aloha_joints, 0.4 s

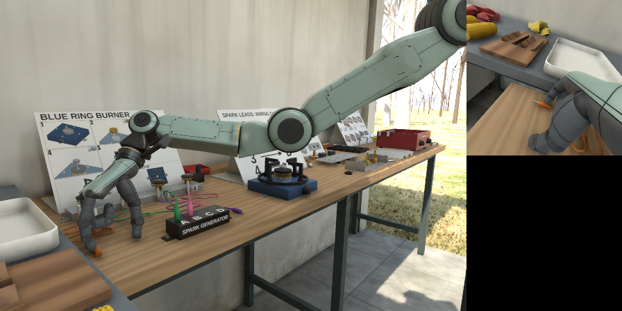R joints -8 50 46 40 -82 -41, 747 252 884, -27 21 -94, 58 82 2, 47, tips 19 11 148, 19 102 149, 8 52 89, -13 48 79. Torso joints 608. Camera 381 761 1152, 22 -96 -17, -97 -22 0
[-0.136, 0.873, 0.805, 0.698, -1.427, -0.717, 0.41, 0.019, 0.011, 0.148, 0.019, 0.102, 0.149, 0.008, 0.052, 0.089, -0.013, 0.048, 0.079, 0.608]

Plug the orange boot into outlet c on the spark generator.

[-0.164, 0.910, 0.781, 0.632, -1.439, -0.638, 0.38, 0.019, 0.011, 0.148, 0.019, 0.095, 0.150, 0.008, 0.052, 0.089, -0.013, 0.049, 0.079, 0.607]
